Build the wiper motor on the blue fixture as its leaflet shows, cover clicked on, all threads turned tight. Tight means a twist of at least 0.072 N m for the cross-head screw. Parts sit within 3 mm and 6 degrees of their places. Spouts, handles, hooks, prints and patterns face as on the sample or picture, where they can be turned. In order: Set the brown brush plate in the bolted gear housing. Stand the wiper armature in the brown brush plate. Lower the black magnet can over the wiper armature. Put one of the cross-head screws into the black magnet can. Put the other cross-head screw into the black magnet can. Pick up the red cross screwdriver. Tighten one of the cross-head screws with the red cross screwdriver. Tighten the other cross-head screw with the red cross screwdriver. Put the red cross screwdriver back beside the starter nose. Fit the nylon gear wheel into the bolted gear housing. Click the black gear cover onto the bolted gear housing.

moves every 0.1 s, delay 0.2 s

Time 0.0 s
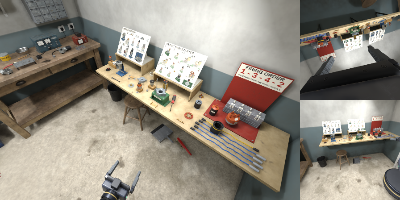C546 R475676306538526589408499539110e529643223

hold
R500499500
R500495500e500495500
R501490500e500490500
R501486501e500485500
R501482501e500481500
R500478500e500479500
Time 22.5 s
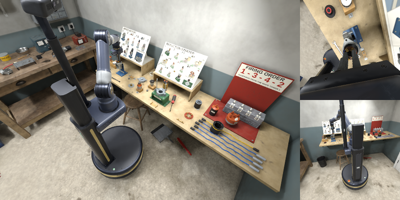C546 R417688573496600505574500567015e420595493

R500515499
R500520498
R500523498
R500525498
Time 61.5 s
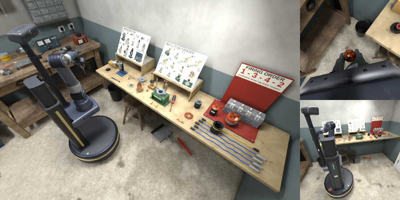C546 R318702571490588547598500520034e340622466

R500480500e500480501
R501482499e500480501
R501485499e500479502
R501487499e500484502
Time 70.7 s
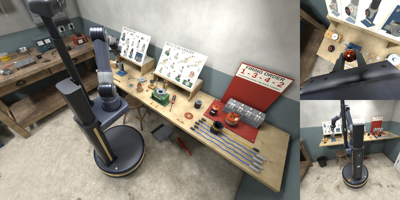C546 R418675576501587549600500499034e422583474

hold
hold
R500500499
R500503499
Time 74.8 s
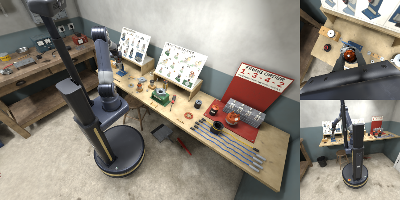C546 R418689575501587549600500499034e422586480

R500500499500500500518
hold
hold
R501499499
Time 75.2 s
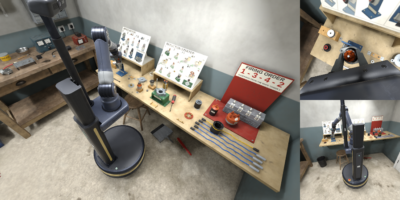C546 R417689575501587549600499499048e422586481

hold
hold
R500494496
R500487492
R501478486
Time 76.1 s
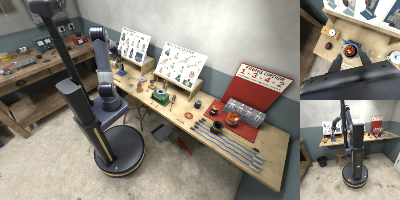C546 R418679568501587548600500498052e422580466

R536480454498507501504
R544488460497509500500
R551493463497510500500
R554497467497510500500
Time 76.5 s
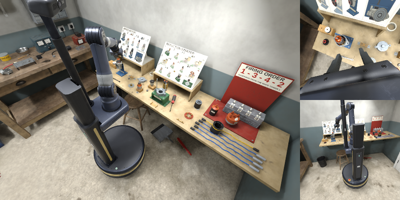C546 R431669549504588546599501489058e424576447

R554499469496510500504
R555500469496511500500
R555501469497511500500
R554502468498510500500
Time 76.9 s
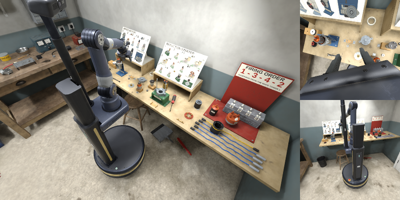C546 R453667535510591541597501475062e424576440

R553503467498510501504
R553503468498511501500
R554504468497511500500
R553505467497510500500
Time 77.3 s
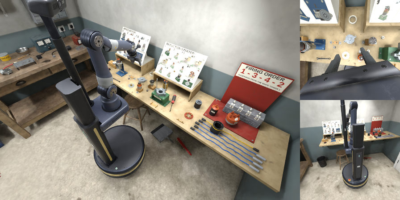C546 R476668522514592537592502460066e424576440

R554505467498510500505
R555506467498510500500
R556507468498510499500
R555507468499510499500
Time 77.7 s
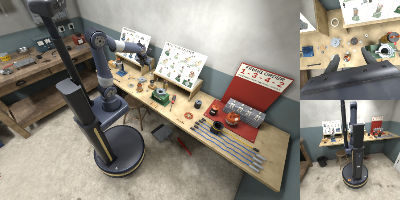C546 R499670508519593532585501447071e431576444

R555507467499510500504
R555507466499509500500
R555508465500509500500
R554508464500509500500
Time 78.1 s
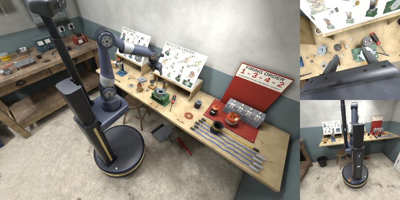C546 R522673495522593528577501436075e444578447

R552508464500509499504
R552510463501509499500
R552511464501509499500
R551513466500508499500
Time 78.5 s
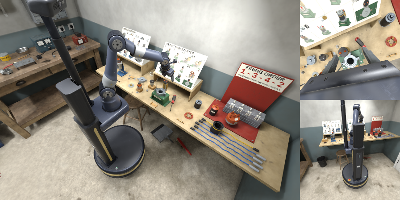C546 R546676480526593525567502426079e460584446

R551516468500508499500
R553520471501508499500
R552523474501508499500
R551527478500508498500
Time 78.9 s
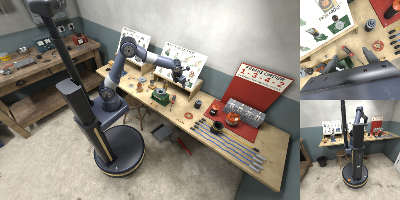C546 R568682465529593523558502419079e478594443

R550531483500507498500
R547535487500506498500
R543538490500506498500
R533537496500505499500
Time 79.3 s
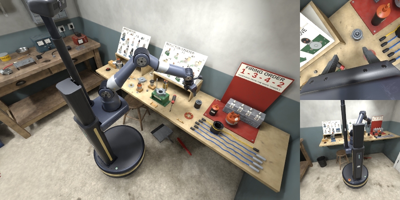C546 R588692458532592521550502413079e491606441

R523533500500503499500
R513523502
R506515502
R502506501
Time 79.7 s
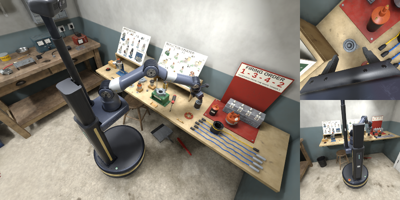C546 R604709455534592518544502410079e505626440

hold
hold
hold
hold
hold
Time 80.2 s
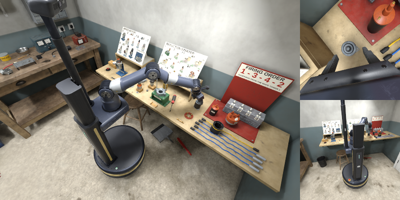C546 R605712456535592518544501410079e506628440

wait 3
R498499501
hold
R498499501
hold
hold
R500500500
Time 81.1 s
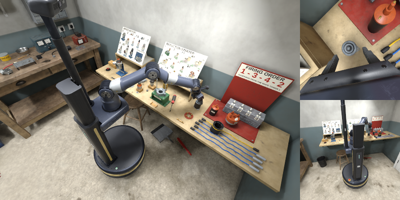C546 R605712456535592518544501410079e506627441

R500502501
R502507502
R504510503
R505514504
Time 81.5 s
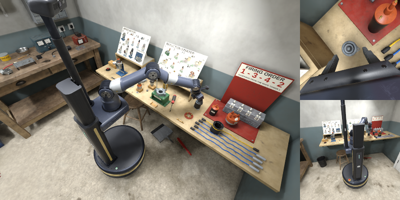C546 R606714456535592518544501410079e507629441

R506516504500500500494
R506515504
R505513503500500499494
R503510502
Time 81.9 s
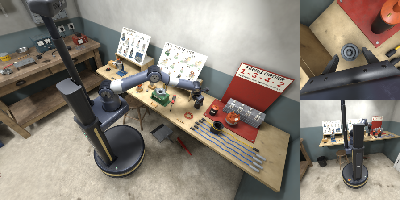C546 R609721458534592518544501410073e510636442

R502506501
R500503501
hold
hold
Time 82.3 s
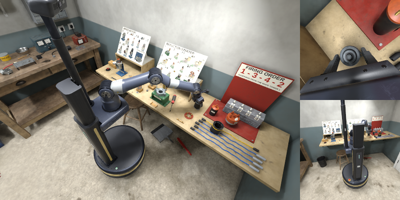C546 R610725459535592518544501410070e511640442

R499498499500500500460
R499499499500500500460
R499499500500500500460
R499499500500500500460
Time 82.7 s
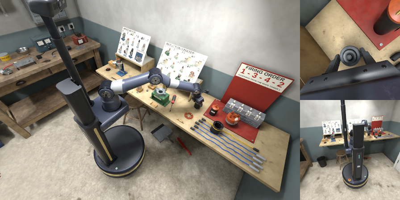C546 R610724459535592518544501410057e511640442

R499499500500500500490
R499499500500500500490
R499499500500500500490
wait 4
R499493500
R498484500500499501500
R494471501497498503500
R487461500493496506500
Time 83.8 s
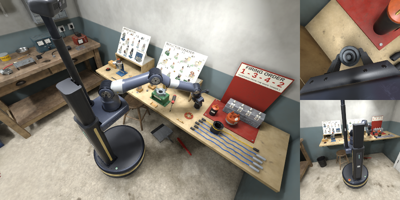C546 R610723459534592518544501410056e510639442

R480453500489495510500
R474450498486495513500
R470450501485497513500
R466449504485499512500
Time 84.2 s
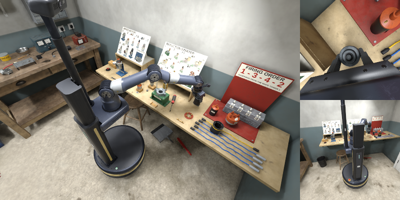C546 R604706459523597508550496413056e507632446

R464451511486500510500
R462453518486501509500
R461459527488502507500
R460464535489501505500
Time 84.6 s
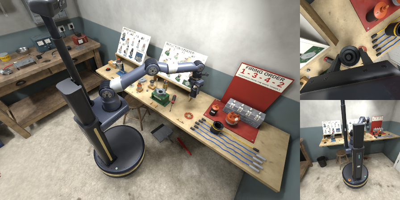C546 R591688461508599489553487416056e504625451

R459472540491500503500
R459479542493499502500
R458483542495497501500
R456486543496496500500
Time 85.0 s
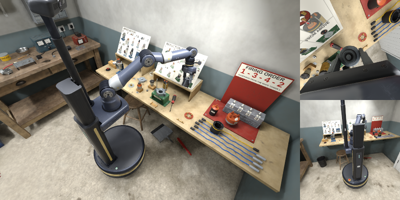C546 R572672477500596472553476419056e492612464

R454489542498495499500
R454492539499495500500
R451493536501494500500
R449493535503492501500
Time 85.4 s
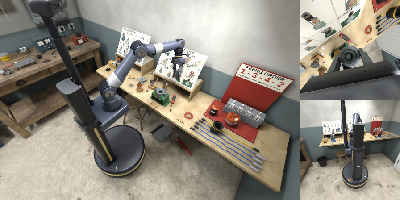C546 R553667495502594467558471424056e478601471

R447491532505491502500
R445490530507490503500
R446487529509489504500
R447484530510488504500
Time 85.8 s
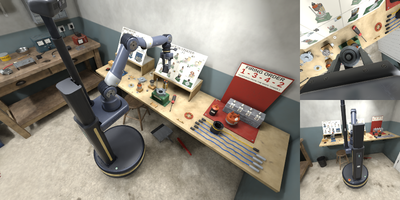C546 R530664510505596472567476430056e462591472

R448482533511488503500
R449480534512489501500
R451481533511491499500
R450482534510491498500
